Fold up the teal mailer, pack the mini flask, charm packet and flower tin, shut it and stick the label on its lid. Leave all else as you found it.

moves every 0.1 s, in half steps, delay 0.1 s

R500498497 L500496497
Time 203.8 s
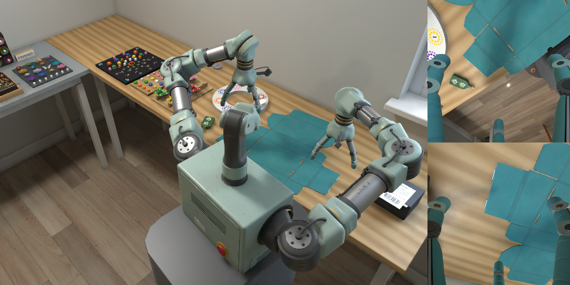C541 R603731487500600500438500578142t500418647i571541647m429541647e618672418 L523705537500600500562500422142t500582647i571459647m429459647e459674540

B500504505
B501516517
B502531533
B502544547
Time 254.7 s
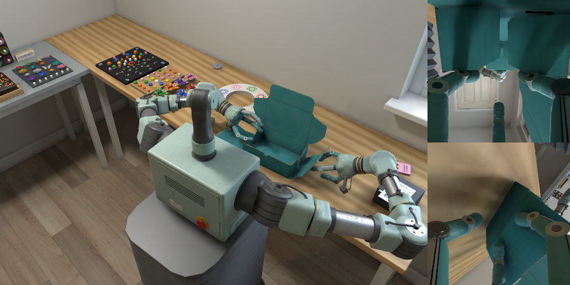C541 R590746487435556552457417535054t500465647i530517646m470517647e621713387 L536738530574525437545552573064t500540647i534480647m465480647e424722553

R427468554493500492500
R430476554483500479500
R437486547473500466500m500501500 Lt500502500
R447494542466500458500
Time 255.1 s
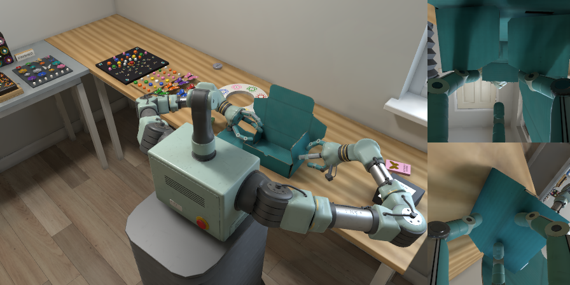C541 R578741496438562549452421539053t500465647i530517646m470516646e622709400 L536738530574525437545552573064t500540647i534480647m465480647e424722553

R458508531460500451500
R467520523454500441500m499503501
R476530517450500438500i501501501m498502501e474400640
R482536514448500434500e457402652
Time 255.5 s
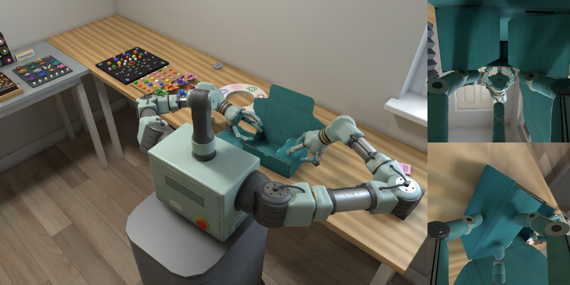C541 R572743501461586531432450554054t500465647i530518646m470518646e621695421 L536738530574524437545552573064t500540647i534480647m465480647e424722553

R487544510448500434500e440408654
R489544507451500436500 Li510504500
R493544505458500447500i500499500m499499500 Lt500501500
R496536502470500461500i500498500m499498500
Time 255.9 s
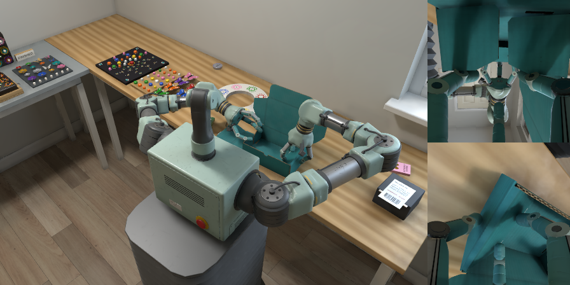C541 R570751502497600502422496562056t500465647i531519647m469519647e610681446 L536738530574524437545552573064t500540646i535480647m465480647e424722553

R500522500483500476500
Ri500498500m500498500
hold
Ri500498500
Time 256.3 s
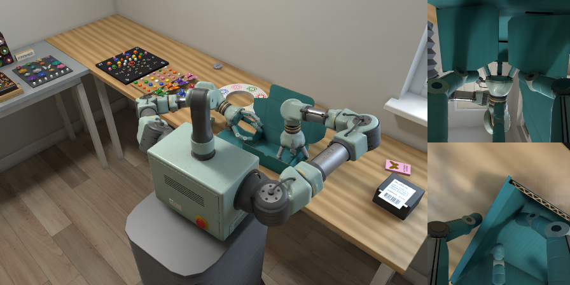C541 R570755503511599492423514562056t500465647i531518647m469518647e605679453 L536738530574524437545552573064t500540646i535480647m465480647e424722553

Rm501499500 Li509505500
hold
R500498497502500501500t500504500i495497499m504497500 L502508497
R500498497510500513500t500505500m505497500 L506506492
R501496498517500524500t500505500i495497500m505497500 L514504485
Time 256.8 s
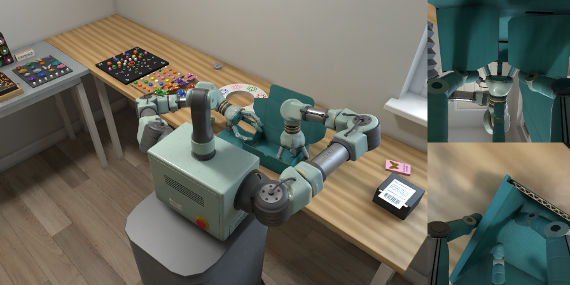C541 R571755503511599492422513562052t500466647i529517647m470517647e606679453 L536738530574524437545552573064t500540646i535480647m465480647e424722553

R503496500516500522500t500499500i496497500m505497500 L520502480
R501498498i496497500m505497500 L523500480i509505500
Ri495497500m505497500 L517484485
Ri495497500m506496500 L504466495500500500500
